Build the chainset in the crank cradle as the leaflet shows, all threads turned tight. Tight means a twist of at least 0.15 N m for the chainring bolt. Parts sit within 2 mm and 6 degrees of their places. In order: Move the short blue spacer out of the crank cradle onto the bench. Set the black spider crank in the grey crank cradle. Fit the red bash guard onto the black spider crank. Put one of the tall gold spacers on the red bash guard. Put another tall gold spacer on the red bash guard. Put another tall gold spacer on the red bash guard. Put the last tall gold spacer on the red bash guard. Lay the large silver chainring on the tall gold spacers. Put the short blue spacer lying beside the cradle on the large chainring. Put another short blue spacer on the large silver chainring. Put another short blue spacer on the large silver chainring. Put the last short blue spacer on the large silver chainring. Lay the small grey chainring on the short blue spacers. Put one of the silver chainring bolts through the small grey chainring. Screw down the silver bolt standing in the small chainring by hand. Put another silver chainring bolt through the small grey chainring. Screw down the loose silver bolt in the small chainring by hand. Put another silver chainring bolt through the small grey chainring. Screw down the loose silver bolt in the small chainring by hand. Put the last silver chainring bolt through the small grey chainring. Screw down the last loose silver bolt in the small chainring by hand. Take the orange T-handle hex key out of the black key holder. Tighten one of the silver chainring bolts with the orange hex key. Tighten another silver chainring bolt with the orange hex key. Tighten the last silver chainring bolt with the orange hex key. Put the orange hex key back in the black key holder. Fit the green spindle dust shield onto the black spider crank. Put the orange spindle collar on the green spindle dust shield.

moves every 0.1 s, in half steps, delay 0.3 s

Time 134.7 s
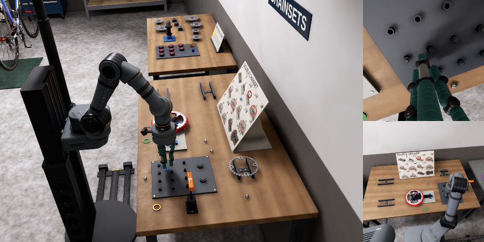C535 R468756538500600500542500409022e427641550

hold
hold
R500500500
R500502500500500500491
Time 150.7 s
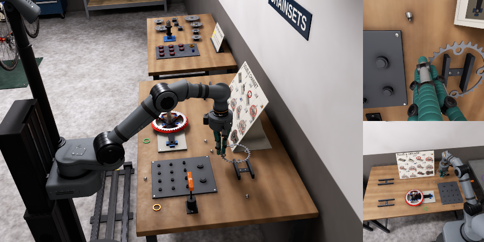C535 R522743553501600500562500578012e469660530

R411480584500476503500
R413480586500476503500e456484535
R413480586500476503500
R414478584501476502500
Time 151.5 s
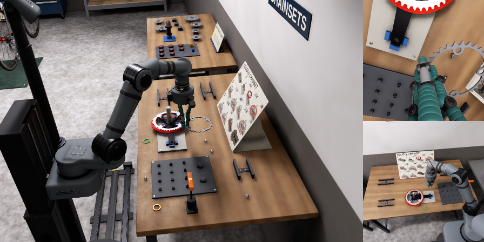C535 R486734588500600500532500595012e446648545

R415492586500476503500
R420508579501478502500
R431526567500480500500
R457550542502488499500
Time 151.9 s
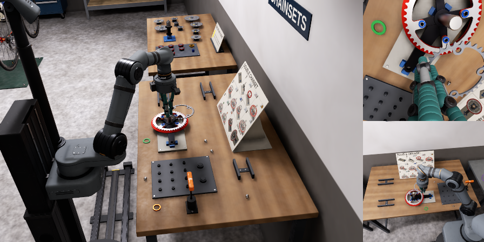C535 R464730610500600499511501599012e438647556

R484570519503496500500
R501562502
R503542497
R500522497
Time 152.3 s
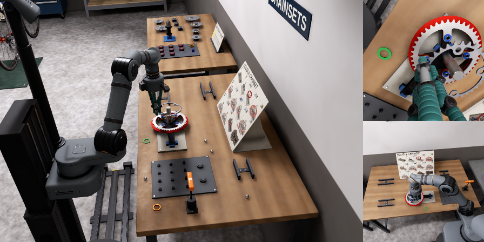C535 R456740617501600499503501600012e435651565

hold
hold
hold
hold
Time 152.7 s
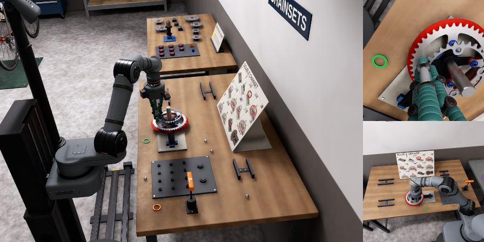C535 R456746617500600500503500600012e435653565

hold
R501504502
R501508502
R500510503
R498510501
R500510500
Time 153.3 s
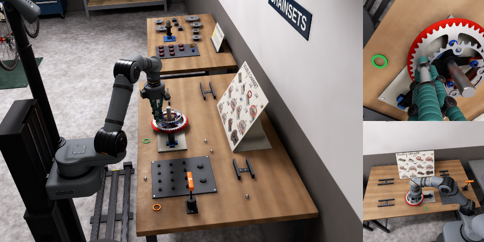C535 R456747617500600500503500600012e436653565

R500510500
R500510500
R500510500
R500508500502500499500
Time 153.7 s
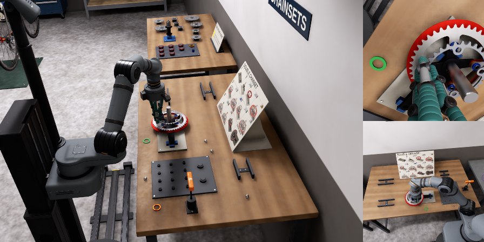C535 R456749617500600500503500600012e436654566

R500508500
R500506500
R500506500
R500504500
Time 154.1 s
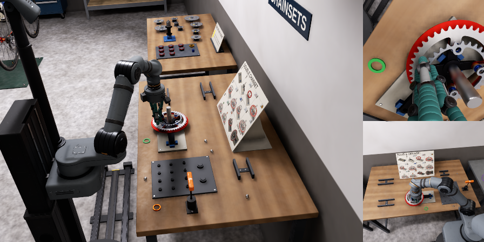C535 R456752617501600501503499600012e436654566

R500504500
hold
R500504500
hold
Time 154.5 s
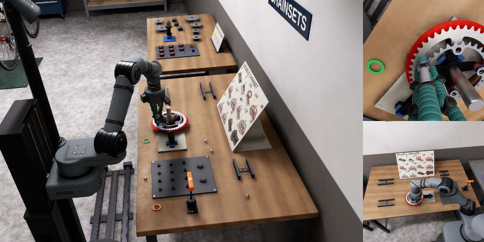C535 R456753617500600501503499600012e436655566

hold
hold
R500504500498500501510
R500504500498500501508
hold
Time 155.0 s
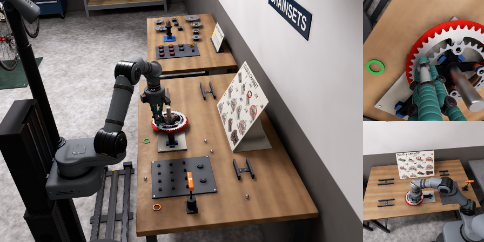C535 R456753617501600501503499600012e436655566

hold
hold
hold
R500484500
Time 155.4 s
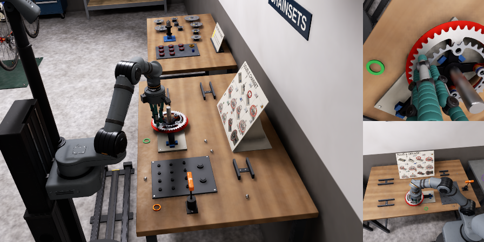C535 R456753618500600500503500600020e436655567

R502464499500500500504
R507444496502502499500
R515428493500504500500
R526414488500508500500
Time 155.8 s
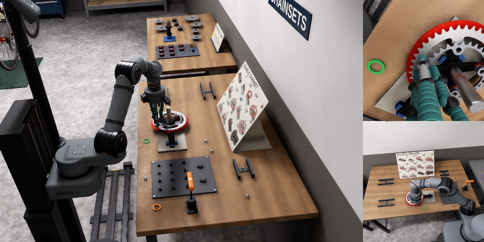C535 R456751618500600500503500600021e436654566

R543414482500512500500
R568450468498520501500
R593496457498528501500
R601532455498530501500
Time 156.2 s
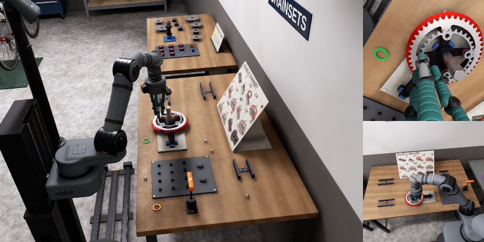C535 R462731615501600501509499600024e436648561

R597550456500530500500e556534486
R593554457500530500500e556538486
R593552457500528500500e556538489
R595552458500528497500e556540489
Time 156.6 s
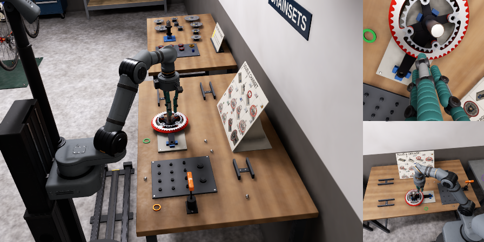C535 R483736605499600500531500595024e447653559

R593552457500528497500
R584546460500526497500
R572538467500522497500
R550530481499514498500
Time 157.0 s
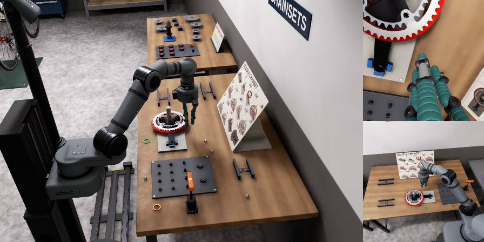C535 R503747596499600500550501586024e460662557

R528522489500508500500
R510510497
R503502497
R500500500500500497500
